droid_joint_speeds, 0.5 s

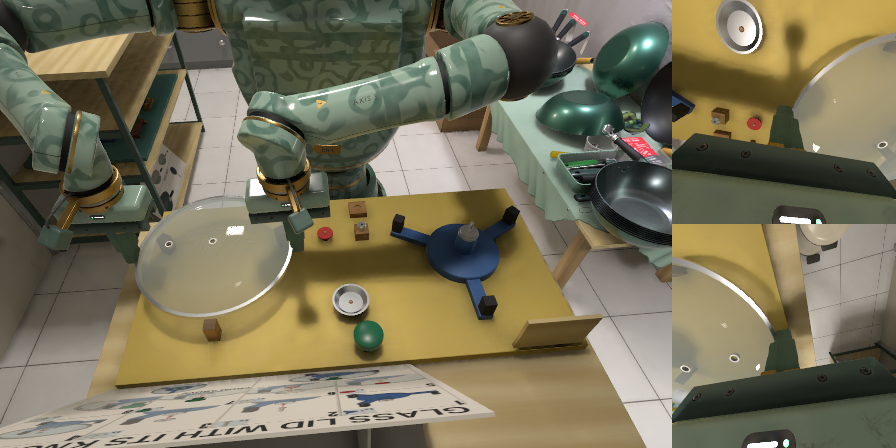R joints 111 53 -105 105 -118 98 -166, 513 -275 84, 1 -2 -100, 12 -99 2, 0. L joints 111 6 -103 90 127 -95 118, 480 -23 86, 0 3 -100, 14 -99 -3, 0. Torso joints 234. Base. Camera 885 71 573, -67 -5 -74, -6 100 -2

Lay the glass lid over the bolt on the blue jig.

[0.05, -0.44, 0.16, 0.09, 0.05, 0.15, 0.53, 1.00, 0.17, 0.63, 0.01, 0.55, 0.09, -0.09, -0.14, 1.00, 0.000, 0.000, 0.000, 0.000]
